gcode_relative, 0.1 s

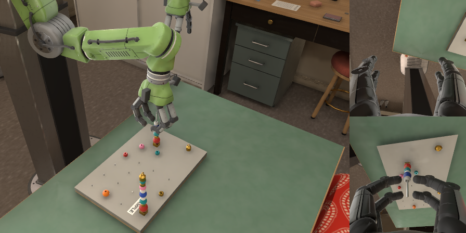R 418 -205 102, -5 -13 -99, 94 -33 0, 20, tips 18 -18 131, 18 18 131, -18 17 130, -18 -17 130. L 372 112 223, 0 0 -100, 0 -100 0, 126, tips 18 74 147, 18 -74 147, -18 -74 147, -18 74 147. Base. Camera 699 -861 726, -24 73 -63, 94 34 4

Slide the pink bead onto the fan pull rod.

T1 G91 G1 X0.0 Y0.0 Z6.4 A0.0 B0.0 C0.0 S23.8
T1 M100 (thumb) 0.0 -1.5 0.1
T1 M100 (index) 0.0 1.3 0.1
